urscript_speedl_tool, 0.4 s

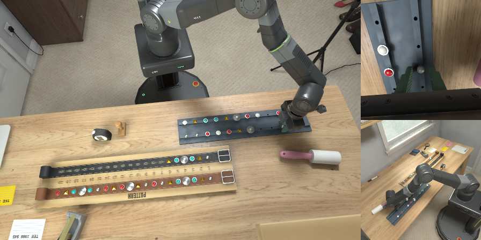R 391 894 393, 0 100 0, 9 0 -100, 32. Base. Camera 928, -5 90 43, 100 5 0

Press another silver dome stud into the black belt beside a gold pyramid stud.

speedl(in_tool([0.000, -0.001, 0.001, 0.00, 0.00, -0.02]), a=5)
rq_move(255)
set_base([0.000, 0.000, 0.000])
